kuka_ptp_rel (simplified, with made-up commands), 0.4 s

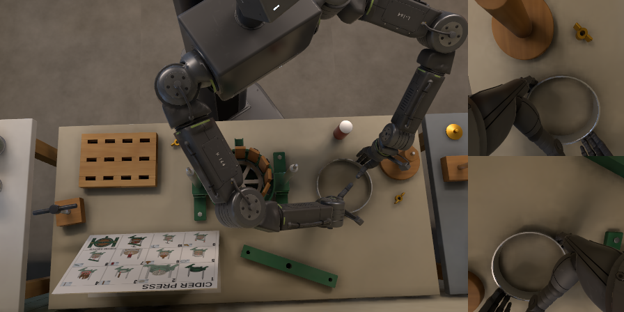R joints 74 10 -115 68 106 -45 123, 485 67 786, -25 81 -52, 15 -50 -85, 81, tips 13 -31 89, 18 113 87, 3 115 88, -10 111 87, -26 106 69. L joints 75 48 -116 96 89 -36 143, 466 153 786, 14 -84 -52, 9 -51 85, 81, tips 12 31 89, 18 -114 86, 3 -115 88, -10 -112 87, -26 -105 70. Torso joints 748. Base. Camera 419 -291 2048, -17 12 -98, 56 83 0

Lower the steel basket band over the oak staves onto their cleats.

R: PTP_REL {A1 6.09, A2 2.44, A3 -0.37, A4 7.42, A5 0.67, A6 -1.30, A7 4.59}
R: SET_index({index_x 0.3, index_y -2.4, index_z 2.1})
R: SET_middle({middle_x -0.4, middle_y -3.6, middle_z 2.4})
L: PTP_REL {A1 6.41, A2 3.27, A3 -0.80, A4 6.63, A5 0.22, A6 -3.66, A7 3.22}
L: SET_index({index_x -0.3, index_y 3.3, index_z 2.2})
L: SET_middle({middle_x 0.3, middle_y 3.1, middle_z 1.3})
